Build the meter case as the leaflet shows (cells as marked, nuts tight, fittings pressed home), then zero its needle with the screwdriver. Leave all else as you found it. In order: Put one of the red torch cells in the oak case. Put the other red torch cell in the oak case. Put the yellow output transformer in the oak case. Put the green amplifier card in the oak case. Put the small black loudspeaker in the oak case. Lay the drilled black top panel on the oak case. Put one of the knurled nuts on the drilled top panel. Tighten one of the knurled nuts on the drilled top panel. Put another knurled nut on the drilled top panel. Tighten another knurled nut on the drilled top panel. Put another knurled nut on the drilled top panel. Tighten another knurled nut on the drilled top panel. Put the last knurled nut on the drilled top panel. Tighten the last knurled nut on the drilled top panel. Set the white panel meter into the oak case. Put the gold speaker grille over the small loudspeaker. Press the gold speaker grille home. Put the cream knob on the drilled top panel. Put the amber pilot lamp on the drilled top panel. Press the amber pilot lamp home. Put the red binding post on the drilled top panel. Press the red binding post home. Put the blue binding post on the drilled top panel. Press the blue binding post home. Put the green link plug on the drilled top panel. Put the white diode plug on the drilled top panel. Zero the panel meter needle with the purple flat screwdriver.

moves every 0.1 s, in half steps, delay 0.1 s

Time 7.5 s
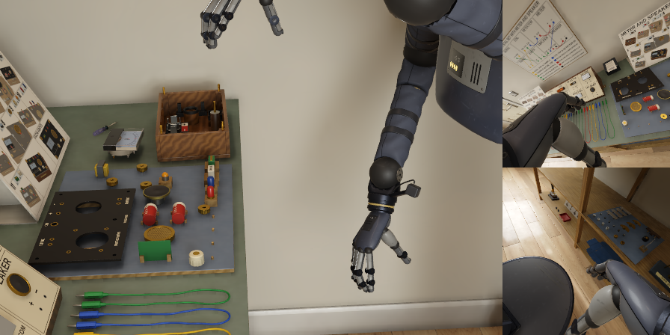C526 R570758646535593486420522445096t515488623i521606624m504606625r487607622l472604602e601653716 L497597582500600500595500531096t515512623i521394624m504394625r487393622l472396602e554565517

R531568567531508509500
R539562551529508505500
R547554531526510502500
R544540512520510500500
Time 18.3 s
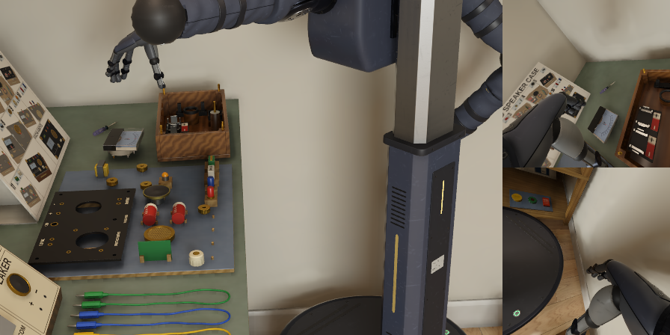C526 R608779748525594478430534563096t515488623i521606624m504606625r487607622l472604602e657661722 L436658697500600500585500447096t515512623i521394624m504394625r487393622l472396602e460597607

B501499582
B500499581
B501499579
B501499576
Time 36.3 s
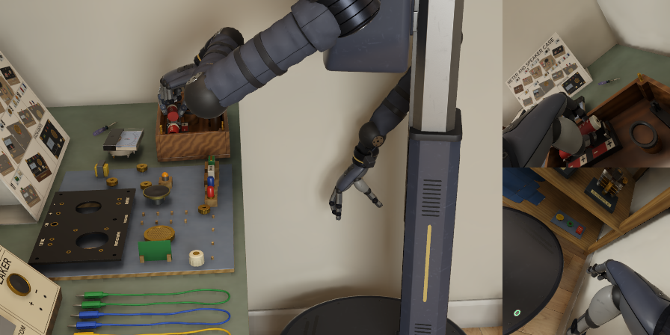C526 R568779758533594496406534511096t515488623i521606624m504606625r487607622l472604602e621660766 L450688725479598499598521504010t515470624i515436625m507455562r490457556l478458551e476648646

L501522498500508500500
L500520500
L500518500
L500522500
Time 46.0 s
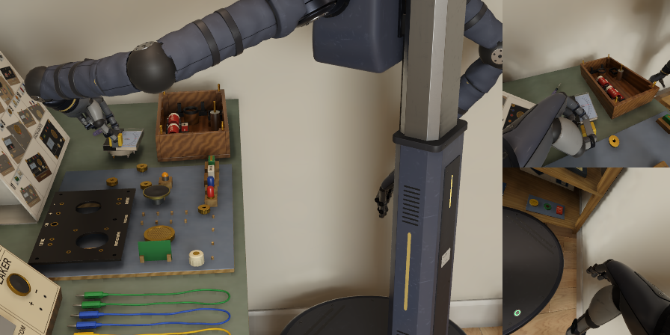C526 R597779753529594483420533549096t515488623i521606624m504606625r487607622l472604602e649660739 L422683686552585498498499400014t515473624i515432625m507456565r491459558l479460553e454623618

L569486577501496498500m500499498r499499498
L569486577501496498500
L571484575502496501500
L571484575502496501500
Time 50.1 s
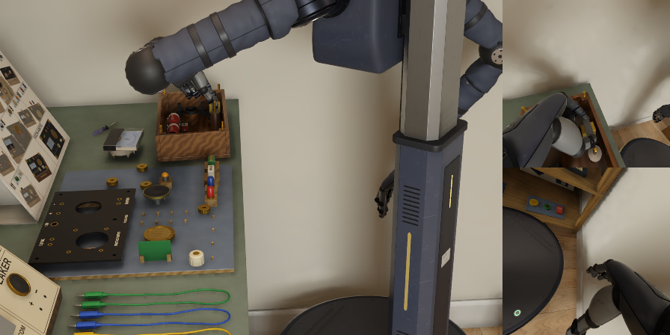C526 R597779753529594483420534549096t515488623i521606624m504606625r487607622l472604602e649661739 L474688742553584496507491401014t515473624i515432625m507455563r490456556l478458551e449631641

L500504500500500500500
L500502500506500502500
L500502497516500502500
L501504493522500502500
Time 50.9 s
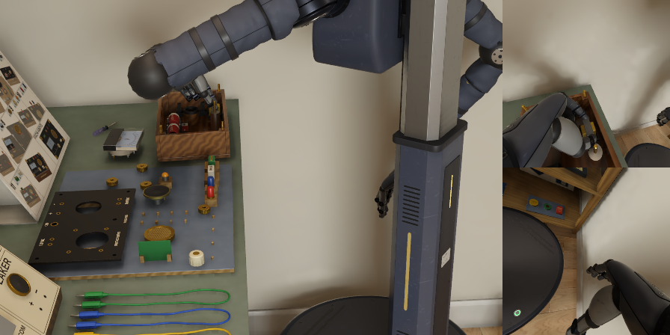C526 R597779753529594483420533549096t515488623i521606624m504606625r487607622l472604602e649661739 L474690741553585504508500400014t515473624i515432625m507455563r490456556l478458551e451633638

hold
L500502500
L501506498
L501508498
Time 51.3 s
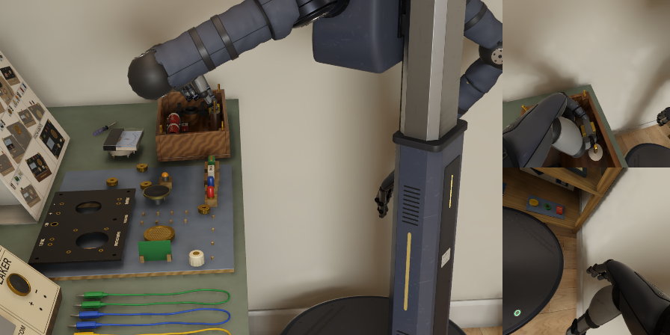C526 R597779753529594483420534549096t515488623i521606624m504606625r487607622l472604602e649661739 L474690742553585504508500400014t515473624i515432625m507455563r490456556l478458551e451634638

hold
L501506498
hold
hold
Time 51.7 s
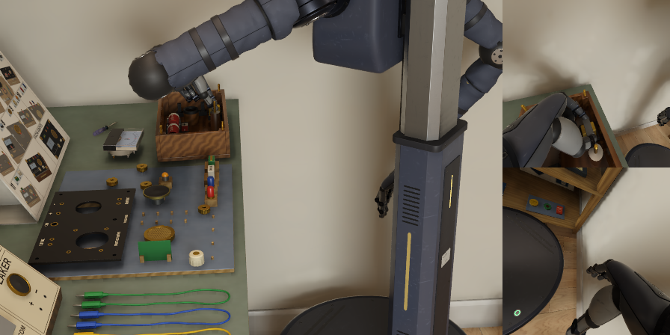C526 R597779753529594483420534549096t515488623i521606624m504606625r487607622l472604602e649661739 L474691742553585504508500400014t515473624i515432625m507455563r490456556l478458551e451634638

Lt500490497i502512497
Lt499500500i500501500
Lt500502500i500499500
Lt500503500i500498500
Lt499504500i500498499
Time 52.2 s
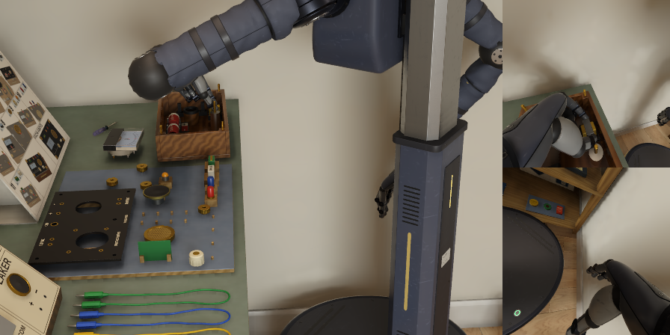C526 R597779753529594483420534549096t515488623i521606624m504606625r487607622l472604602e649661739 L474691742553585504508499400016t516473624i514429626m507455563r490456556l478458551e451634638

Lt499504500
Lt499505501i500499500
L502504497t499506501
hold
Lt499507501i500501500
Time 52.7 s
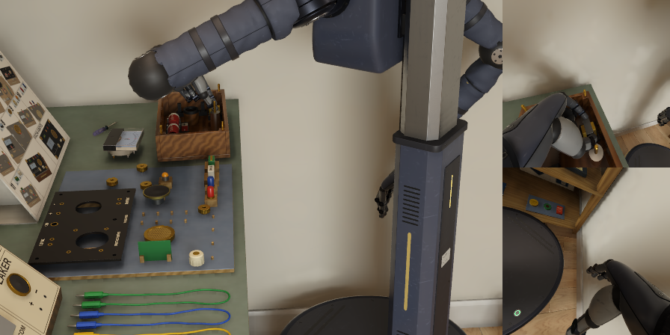C526 R597779753529594483420534549096t515488623i521606624m504606625r487607622l472604602e649661739 L474691742553585504508500400018t516474624i514427625m507455563r490456556l478458551e451634638

L502490497t499508501
L502466497e494480495
L501446496t499508501e491470493
L502438497e491470493
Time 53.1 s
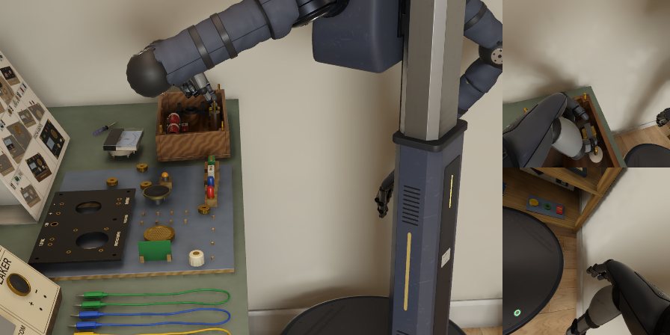C526 R597779754529594483420534549096t515488623i521606624m504606625r487607622l472604602e649660739 L474685741553585504508500400023t514480624i514428625m507455563r490456556l478458551e450630637

L501452498t501503500m500500501e494480495
L500476500t501498500m500501505r500500503l500501501e497490498
L499494502t501496500m500500506r500502506l501502505e500500500
Lm500500506r500502504l500502504
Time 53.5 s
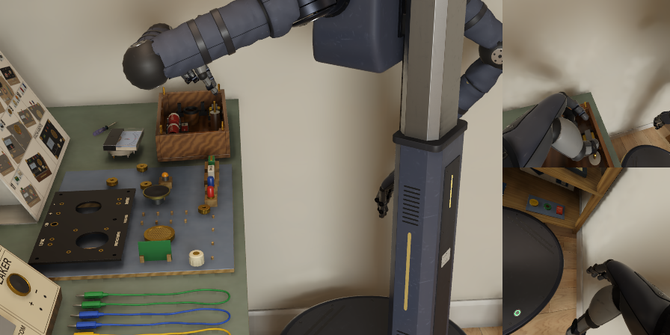C526 R597779753529594483420534549096t515488623i521606624m504606625r487607622l472604602e649660739 L474678741553585504508500400023t515480625i514428625m507456567r490457559l478459552e449628636

Li501500500m500500503r500502505l501502506
Lt499500500i501498501
Lt500508501i501490502m499501511r500501503l500500502
Lt500520501i504478501m498490536l500500501
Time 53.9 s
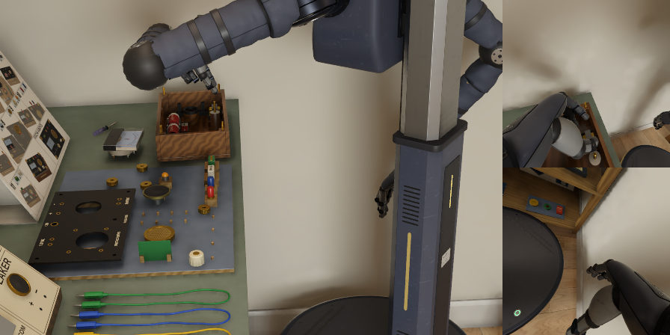C526 R597779753529594483420534549096t515488623i521606624m504606625r487607622l472604602e649660739 L474678741553585504508500400022t515479625i515427626m507456570r490459563l479461557e449628636

Lt500529499i505475499m499461551r500500502l500500501
Lt500526498i504479498m500440543r500500502l501500502
Li506486497m501453521
Lt500507498m501473503
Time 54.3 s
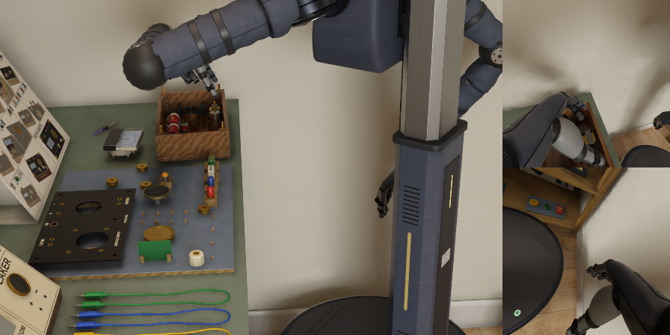C526 R597779753529594483420534549096t515488623i521606624m504606625r487607622l472604602e649660739 L474678741553585504508500400087t515508624i520399626m505413625r490459566l479461559e449628636

Lm501488499
Li501499500
hold
hold
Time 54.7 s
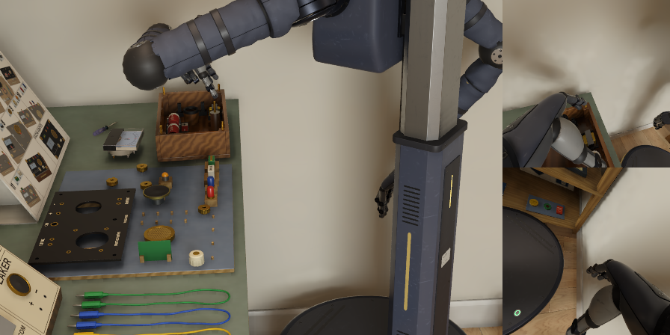C526 R597779753529594483420534549096t515488623i521606624m504606625r487607622l472604602e649660739 L474678741553585504508500400096t515512623i524394624m506394625r490459566l479461559e449628636

B500500501
B500500509
B500500525
L500500497 B500500542
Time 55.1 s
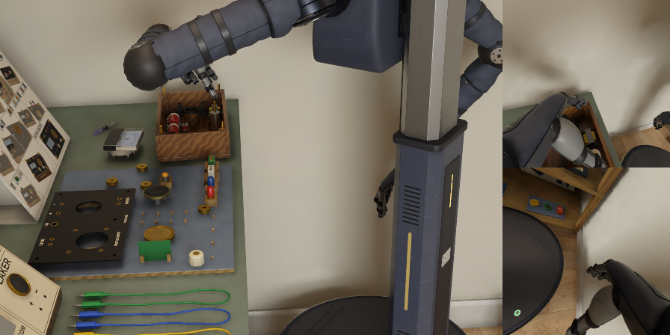C526 R596779754529594483419534548096t515488623i521606624m504606625r487607622l472604602e648660739 L473678740553585505510499400096t515512623i524394624m506394625r490459566l479461559e449628635

B500500555
R498500499 B500500563
B500500569
L500500500 B500500570
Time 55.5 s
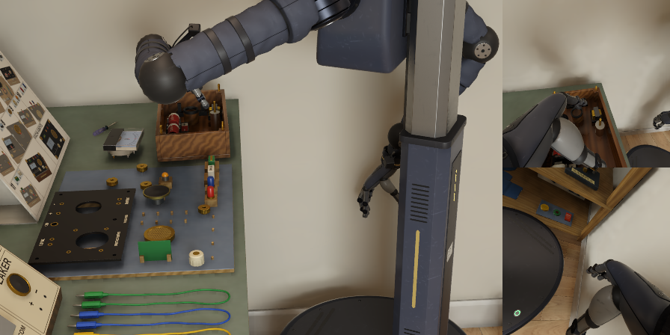C526 R583779757532594489411533531096t515488623i521606624m504606625r487607622l472604602e636661754 L465678719551585515529500404096t515512623i524394624m506394625r490459566l479461559e463628611

B500500566
B500500557
B500500545
B500500531
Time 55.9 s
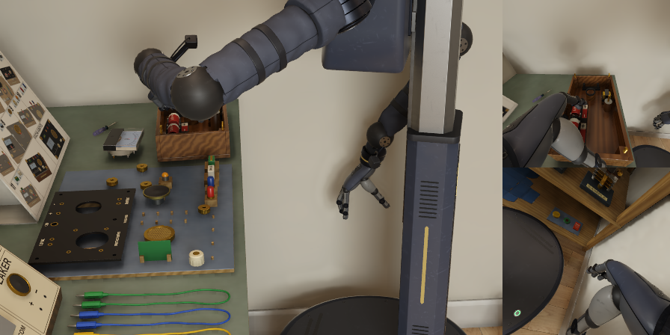C526 R572779758533594494407534517096t515488623i521606624m504606625r487607622l472604602e626661762 L462678702548585523544500410096t515512623i524394624m506394625r490459566l479461559e475628596

B500500515
R502500501 L500500503
hold
hold
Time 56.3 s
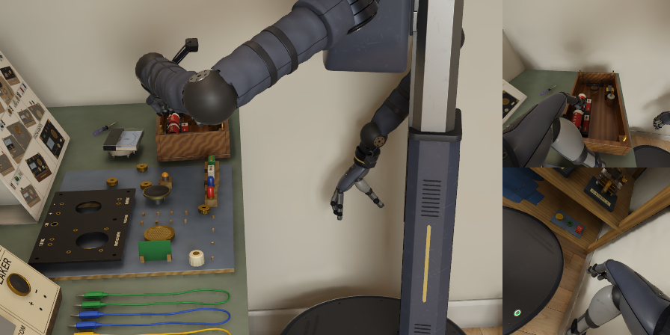C526 R569779758533594496407534513096t515488623i521606624m504606625r487607622l472604602e622661765 L461678697547585525548500412096t515512623i524394624m506394625r490459566l479461559e481628591

hold
hold
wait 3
L497500468499504504500t500486501i500508501m500509500
L496500434498508509500t500483501i500512501m500513500
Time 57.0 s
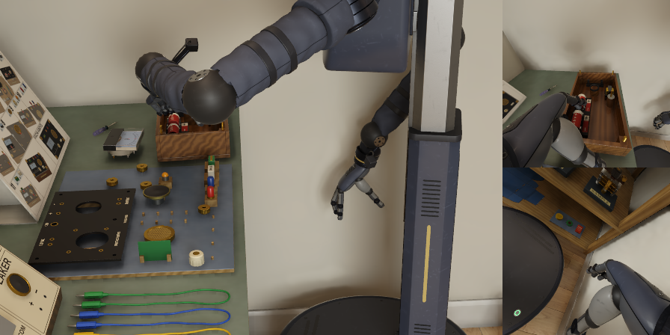C526 R569779758533594496407534513096t515488623i521606624m504606625r487607622l472604602e622660765 L461678697547585525547500412096t515512623i524394624m506394625r490459566l479461559e481628591

L495498409497510513500t500484501i500513500m500513500
L495498399496512515500t500486500i500511499m500513500
L492500393496512515500t500486500i500512500m500512500
L494500394496512515500t500487500i500513500m500512500
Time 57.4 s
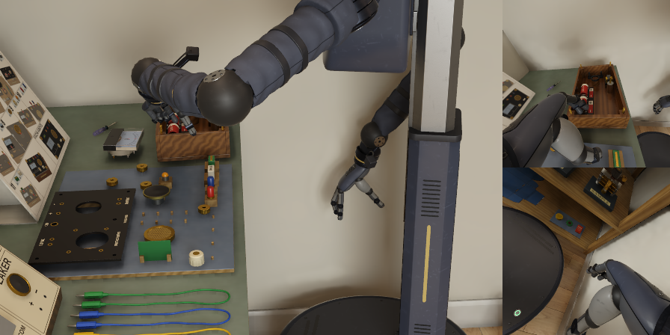C526 R569779758533594496407534513096t515488623i521606624m504606625r487607622l472604602e622661765 L460678677539590519540502408066t515492624i524411625m506410625r490459566l479461559e492623577

L494500394495512513500t500488500i500513500m500512500
L492500393496514512500t500491500i500512500m500512500e548466458
L492500393497514513500t500492500i500512500m500512500e547462463
L491498394496512515500t500492500i500511500m500512500
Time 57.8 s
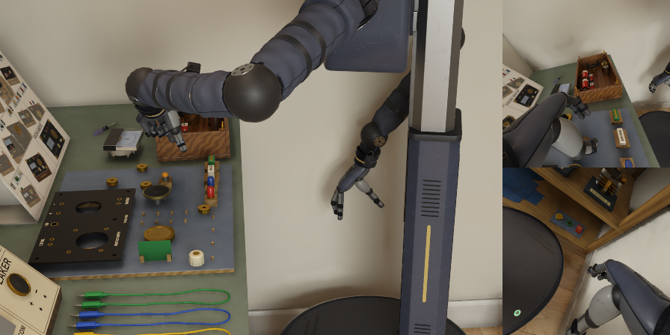C526 R569779758533594496407534513096t515488623i521606624m504606625r487607622l472604602e622661765 L458678656532594514532503405040t515479624i524425625m506424625r490459566l479461559e501618569

L494500394495512513500t500497500i500504500m500505500
L494500394495512513500t501496499i499502499m500502499r500500499
L494500394496512515500t500499500i500502500m500503500r500501500
L494500394496514515500t500497500i500504500m500504500
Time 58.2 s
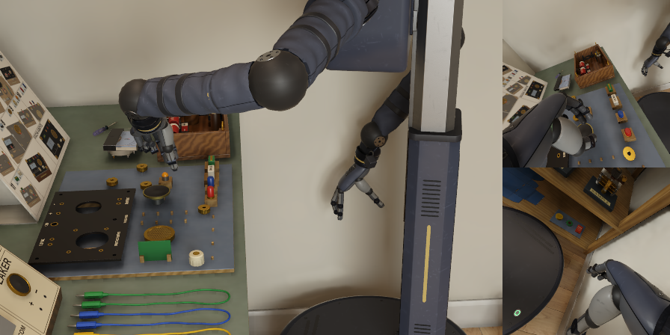C526 R569779758533594496407534513096t515488623i521606624m504606625r487607622l472604602e622660765 L457678633523597509523503403024t515473624i524434625m506433625r490459566l479461559e511611563

L492502393496514515500i500503501
L492502393496512515500i499500500m500501500
L494500394495512513500t501490498i499504499m500504499r500499498l500500499
L493500395495512513500t500498500i500502500m500501500r500499500l500500501
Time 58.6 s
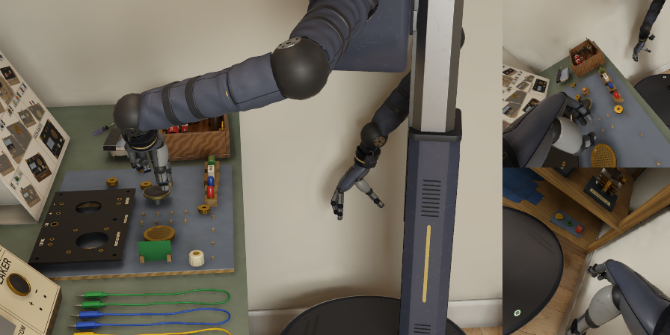C526 R569779758533594496407534513096t515488623i521606624m504606625r487607622l472604602e622660765 L455679606511599504513503401018t515470624i523437625m506437625r490460566l479461559e520604559

L492500403495512513500t501492498i500505499m500504499r500499498l500500499
L495504412496510512500t500501500i501499500m500500501r500500501l500500501
L497512439498508509500t499504501i501498500m500499501
L498520463498504506500
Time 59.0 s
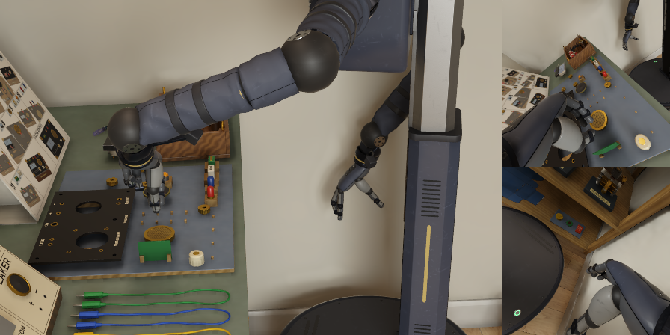C526 R569779758533594496407534513096t515488623i521606624m504606625r487607622l472604602e622660765 L453679588502600501505501400008t516463623i523440624m506440624r490459565l479461559e522602558

L499516484i500499501
hold
hold
hold
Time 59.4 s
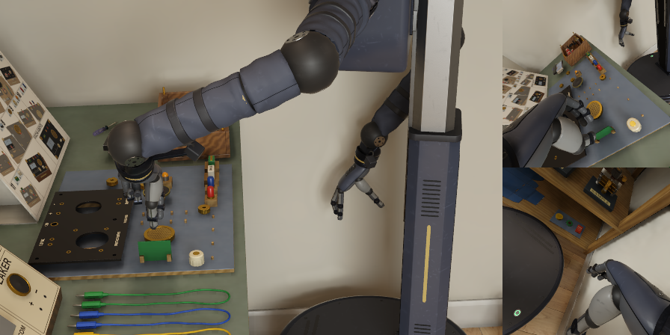C526 R569779758533594496407534513096t515488623i521606624m504606625r487607622l472604602e622660765 L453682583500600500504500400016t515469624i524437626m506438625r490460566l479461560e522603558

L497520500
L494542501498502499500
L494548501
L496540499
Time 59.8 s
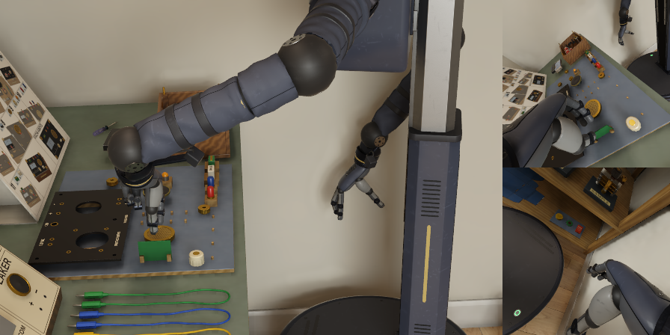C526 R569779758533594496407533513096t515488623i521606624m504606625r487607622l472604602e622660765 L452686583500600500503500400016t515469624i524438626m506438625r490460566l479461560e520605559

L498532499
L502526501
L503516500
hold
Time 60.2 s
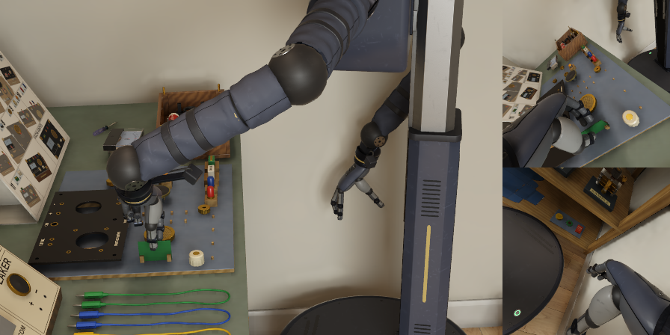C526 R569779758533594496407533513096t515488623i521606624m504606625r487607622l472604602e622660765 L452694583500600500503500400016t515469624i524438626m506438625r490460566l479461560e517608560

hold
hold
Lt500495500i500506500m500505500
hold
Lt500495500i500506500m500505500
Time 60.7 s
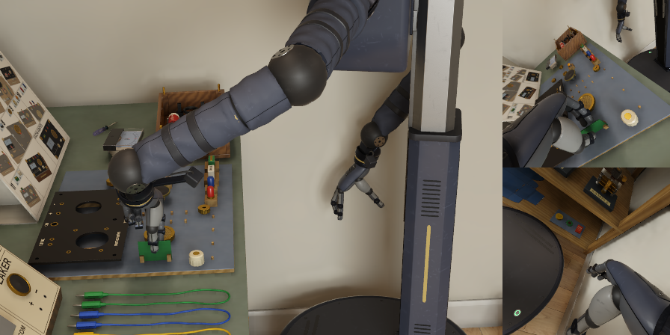C526 R569779758533594496407534513096t515488623i521606624m504606625r487607622l472604602e622660765 L452694583500600499503499400009t515466624i524442626m506441626r490460566l479461560e517608560

Lt500495500i500506500m500506500
Lt500496500i500506500m500505500
Lt500496500m500506500
L499484502t500498500m500501499
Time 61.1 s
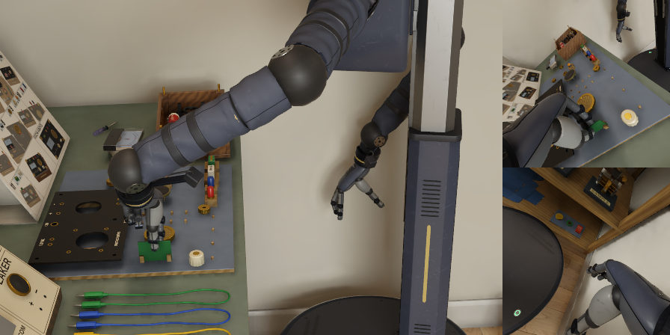C526 R569779758533594496407534513096t515488623i521606624m504606625r487607622l472604602e622660765 L452694583500600500503500400000t515462625i524447626m506447626r490460566l479461560e517608560

L499456504t501495498i499503498m500502498l500500499
L500436520t501490496i499505497m500503497r500500497l500500497
L503430545502498501500t501488495i498506497m499505497l501500497
L503444571r500500497
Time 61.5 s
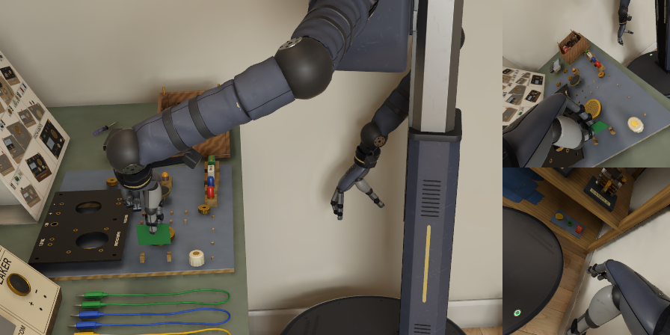C526 R569779758533594496407534513096t515488623i521606624m504606625r487607622l472604602e622660765 L452683588500600500503500400000t515461624i524448625m507447625r490460564l479461558e521603559

L504466589r500500497l501499497
L504484602502500501500t502490497m500505498
L503490606r500500497
L505492608504500501500r500500497l500500498
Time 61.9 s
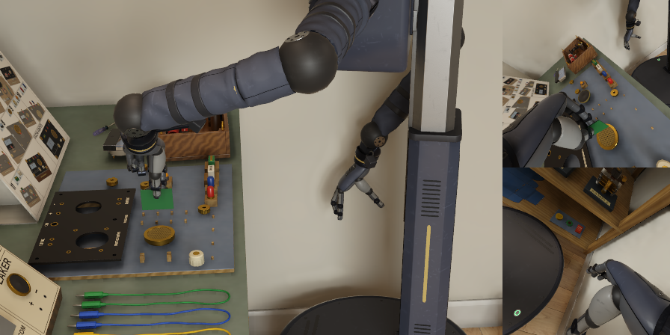C526 R569779758533594496407534513096t515488623i521606624m504606625r487607622l472604602e622660765 L453678609499600500504500400000t515461624i523448625m506447625r490460561l479460555e520604559

L505492608
L505492608r500499497l500500498
L505492608502498501500e463524515
L505492608503498502500e457520520
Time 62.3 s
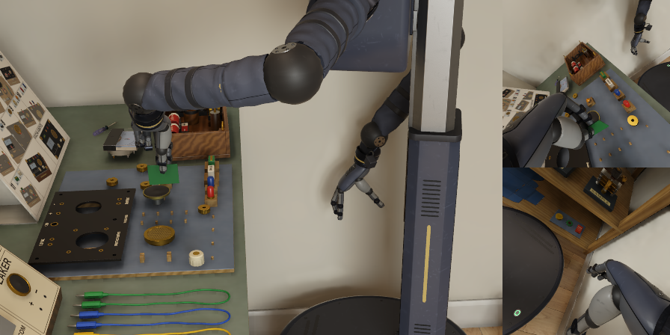C526 R569779758533594496407534513096t515488623i521606624m504606625r487607622l472604602e622660765 L454676629499600502504502400000t515461624i523448625m506447625r490459558l479460553e515608561

L505490608i499505498r499499499l500499499
L506492606502500501500
L506494606
L504492605503498502500r500499499l500499499
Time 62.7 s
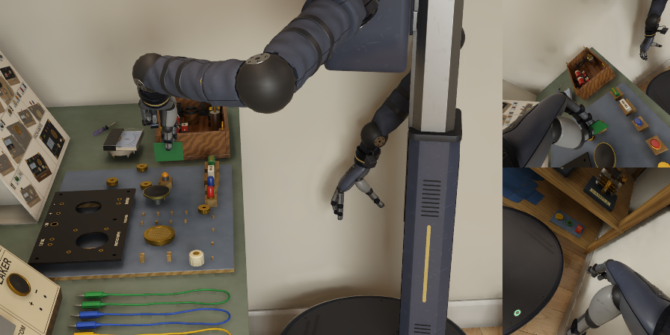C526 R569779758533594496407534513096t515488623i521606624m504606625r487607622l472604602e622660765 L455674652498600503504503400000t515461624i524448625m506447625r490458557l478459552e505613566

L503492606
L505492608
L506492606502500501500
L506492606503500502500e440520564
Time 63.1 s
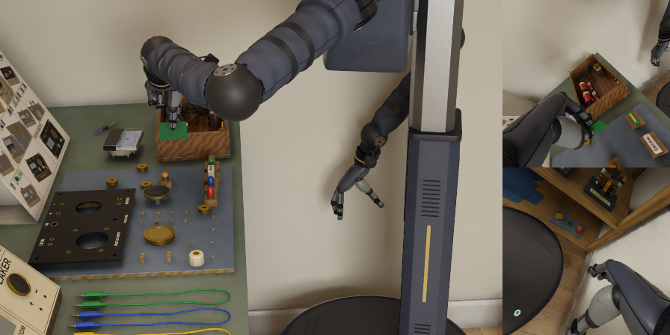C526 R569779758533594496407534513096t515488623i521606624m504606625r487607622l472604602e622660765 L455673675497600504505504400000t515460624i524448625m506447625r490458556l478458551e492621577

L503492606
L503492606
L506492606502498501500
L506492606503498502500
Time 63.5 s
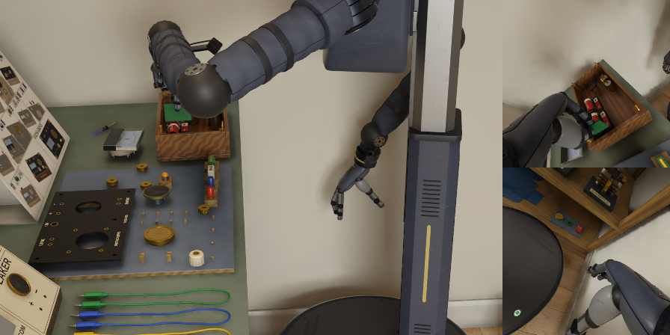C526 R569779758533594496407534513096t515488623i521606624m504606625r487607622l472604602e622661765 L456671702496600505506505400000t515460624i524448625m506447625r490458556l478458551e476627598

L506492606
L506492606503500502500
L504490605
L504490605e475498597
